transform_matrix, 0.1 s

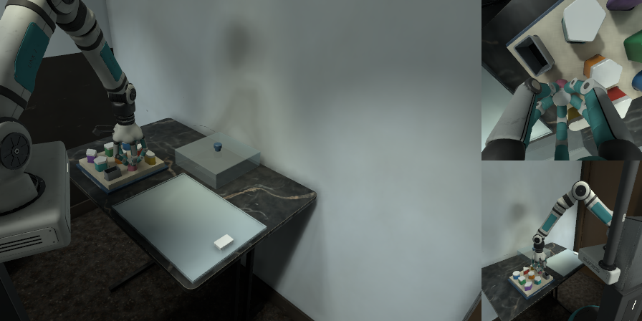R 338 435 821, -1 1 -100, 90 44 -1, 26, tips 0 -21 147, 20 -7 146, 13 17 146, -12 17 146, -20 -7 146. Base. Camera 255 -662 1455, 37 77 -51, 91 -41 4
matrix: -0.445 0.896 -0.011 0.338 0.896 0.445 0.007 0.435 0.012 -0.007 -1.000 0.821; gripper: 0.026; thumb: 0.000 -0.021 0.147; index: 0.020 -0.007 0.146; middle: 0.013 0.017 0.146; ring: -0.012 0.017 0.146; little: -0.020 -0.007 0.146
base: 0.000 0.000 0.000

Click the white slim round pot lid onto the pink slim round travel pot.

matrix: -0.445 0.896 -0.011 0.338 0.896 0.445 0.007 0.434 0.011 -0.007 -1.000 0.821; gripper: 0.028; thumb: 0.000 -0.022 0.147; index: 0.021 -0.007 0.146; middle: 0.013 0.018 0.146; ring: -0.012 0.018 0.146; little: -0.021 -0.007 0.146
